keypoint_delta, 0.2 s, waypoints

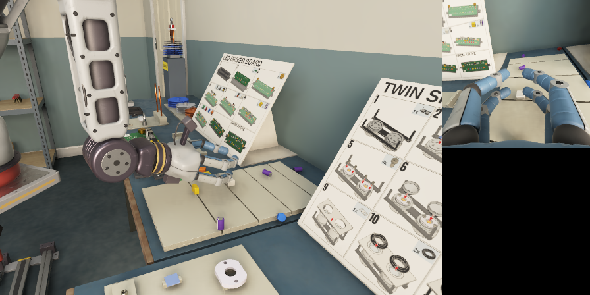R 9 269 589, 79 30 54, 52 16 -84, 21, tips 18 -18 146, 18 18 146, -18 19 146, -18 -18 146. Base. Camera 339, 0 37 93, 100 0 0

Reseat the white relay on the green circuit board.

R517497477451502538470511544t500498500i500502501m500501501r500499501
